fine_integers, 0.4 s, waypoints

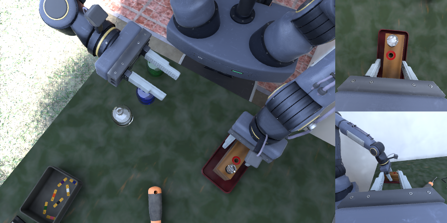R 463 -83 234, 13 96 -25, 99 -14 -2, 40. L 477 125 33, 25 -8 -96, -28 -96 0, 60. Camera 644 -2 636, -31 -13 -94, -40 92 0
46310,-8265,23435,-15191,-13004,-11550,4011,47741,12484,3325,30417,-4357,4092,5972

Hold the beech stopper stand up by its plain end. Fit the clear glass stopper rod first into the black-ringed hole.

46294,-8264,23442,-15193,-13007,-11550,4011,46768,12743,10406,30404,-4369,4073,5972
